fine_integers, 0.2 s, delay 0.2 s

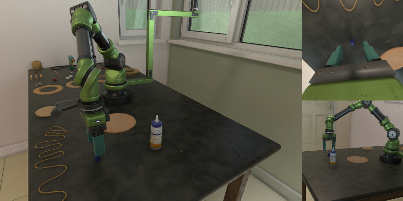R 443 -197 61, 0 0 -100, -100 -9 0, 64. Camera 924 -256 424, -81 42 -42, 45 89 3
44308,-19726,6092,-23208,21119,0,6408

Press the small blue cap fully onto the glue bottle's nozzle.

44405,-19836,3395,-23203,21116,9,4407
